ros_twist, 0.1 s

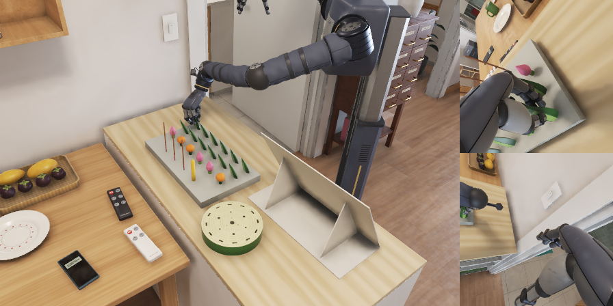R 402 -181 455, 0 0 -100, 100 0 0, 96, tips 15 -12 123, 21 106 124, 4 106 125, -13 107 122, -28 104 102. L 630 92 75, -19 7 -98, -77 -63 11, 7, tips 15 -35 125, 24 -56 126, 6 -57 125, -10 -40 66, -22 -39 59. Base. Camera 411 1485 959, 4 -80 -60, -100 -6 2

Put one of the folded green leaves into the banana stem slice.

right_twist: {linear: {x: 0.000, y: 0.000, z: 0.000}, angular: {x: 0.00, y: 0.00, z: 0.00}}
right_gripper: {position: 0.096}
right_thumb: {thumb_x: 0.000, thumb_y: 0.000, thumb_z: 0.000}
right_index: {index_x: 0.000, index_y: 0.000, index_z: 0.000}
right_middle: {middle_x: 0.000, middle_y: 0.000, middle_z: 0.000}
right_ring: {ring_x: 0.000, ring_y: 0.000, ring_z: 0.000}
right_little: {little_x: 0.000, little_y: 0.000, little_z: 0.000}
left_twist: {linear: {x: -0.004, y: 0.008, z: 0.045}, angular: {x: 0.00, y: 0.00, z: 0.00}}
left_gripper: {position: 0.000}
left_thumb: {thumb_x: 0.000, thumb_y: 0.000, thumb_z: 0.000}
left_index: {index_x: 0.000, index_y: 0.000, index_z: 0.000}
left_middle: {middle_x: 0.000, middle_y: 0.000, middle_z: 0.000}
left_ring: {ring_x: 0.000, ring_y: 0.000, ring_z: -0.011}
left_little: {little_x: 0.010, little_y: 0.000, little_z: -0.011}
cmd_vel: {linear: {x: 0.000, y: 0.000}, angular: {z: 0.00}}
